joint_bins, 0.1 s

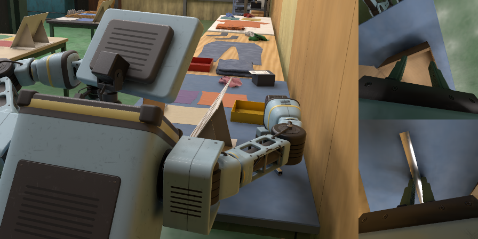R joints 125 38 -88 54 89 -93 -12, 664 -384 17, 0 -1 -100, -45 89 0, 16. L joints 149 42 -87 123 116 -96 53, 386 156 151, 0 0 -100, 50 87 0, 50. Torso joints 307. Base. Camera -761 -435 662, 90 25 -34, 28 -96 3

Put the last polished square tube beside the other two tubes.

130 128 129 128 128 125 128 28 128 128 128 128 128 128 128 117 128 128 128 128
